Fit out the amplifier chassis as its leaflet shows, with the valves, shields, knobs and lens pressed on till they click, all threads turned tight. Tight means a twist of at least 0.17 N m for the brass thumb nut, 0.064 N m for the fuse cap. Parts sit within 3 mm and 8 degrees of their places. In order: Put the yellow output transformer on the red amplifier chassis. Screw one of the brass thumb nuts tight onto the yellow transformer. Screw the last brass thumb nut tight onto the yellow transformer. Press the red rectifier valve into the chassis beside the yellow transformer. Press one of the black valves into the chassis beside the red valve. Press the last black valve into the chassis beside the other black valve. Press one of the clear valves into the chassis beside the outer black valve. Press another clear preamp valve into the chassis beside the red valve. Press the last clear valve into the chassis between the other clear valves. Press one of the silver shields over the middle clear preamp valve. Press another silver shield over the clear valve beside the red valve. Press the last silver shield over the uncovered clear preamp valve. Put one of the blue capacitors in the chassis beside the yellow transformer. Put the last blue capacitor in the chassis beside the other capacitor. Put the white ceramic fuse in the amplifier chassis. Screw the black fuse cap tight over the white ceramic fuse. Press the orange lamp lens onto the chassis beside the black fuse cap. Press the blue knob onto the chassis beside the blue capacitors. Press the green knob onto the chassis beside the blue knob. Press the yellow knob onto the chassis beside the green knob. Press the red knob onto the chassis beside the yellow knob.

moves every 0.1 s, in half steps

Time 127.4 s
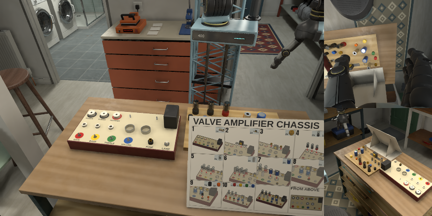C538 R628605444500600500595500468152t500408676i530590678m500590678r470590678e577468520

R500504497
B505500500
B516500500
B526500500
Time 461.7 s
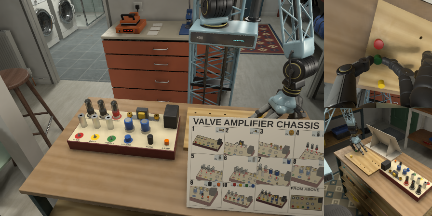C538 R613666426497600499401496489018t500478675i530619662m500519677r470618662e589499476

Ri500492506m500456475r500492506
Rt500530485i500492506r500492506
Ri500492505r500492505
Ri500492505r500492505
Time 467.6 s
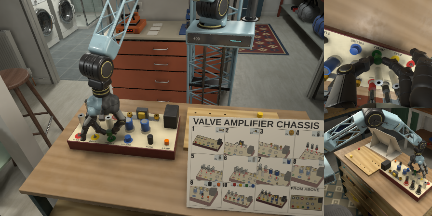C538 R440650413496600499401496489017t500478675i530595676m500519677r470595676e495512491

hold
hold
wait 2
R503504500501500498500
R503508500
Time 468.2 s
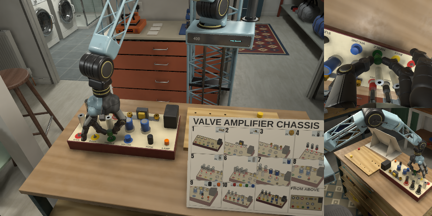C538 R440651413496600500401496489017t500478675i530595676m500519677r470595676e495512491

R502510501
R503508502498500499500
R504510501
R503512500
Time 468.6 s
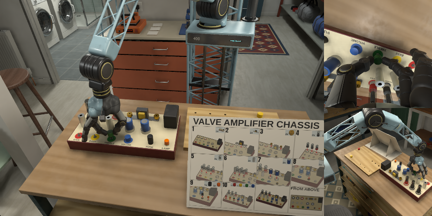C538 R440652413497600499401497489017t500478675i530595676m500519677r470595676e494513492

R501514498
R501512498
R503512500
R503514500
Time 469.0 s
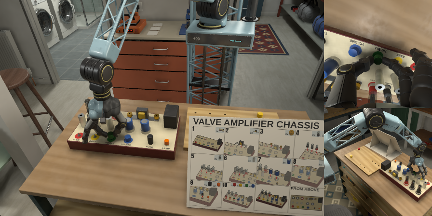C538 R440655413497600499401497489017t500478675i530595676m500519677r470595676e494515491

R503514500
R503514500
R503512500
R503512500
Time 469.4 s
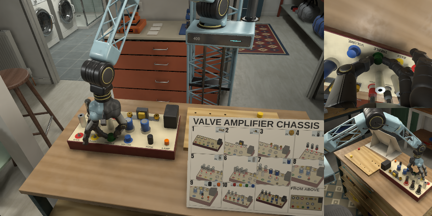C538 R440656413497600499401497489017t500479674i530595676m500519677r470595676e493516490

R503518500
R503520500
R503524500
R503528500
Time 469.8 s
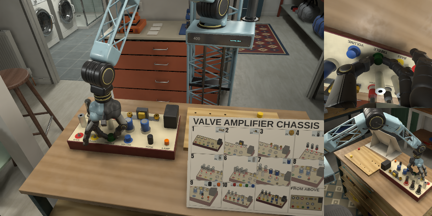C538 R440657413497600499401497489017t500479674i530595676m500519677r470595676e493516490

R503530500
R503534500503500500500
R503538500
R503542500
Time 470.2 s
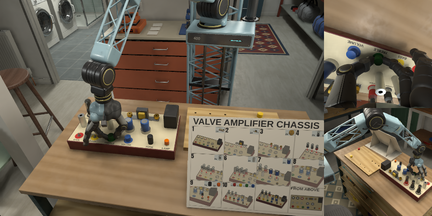C538 R441658413496600499401496489017t500480673i530595676m500520676r470595676e493517489

R501504498
hold
R501508498500500500500
hold
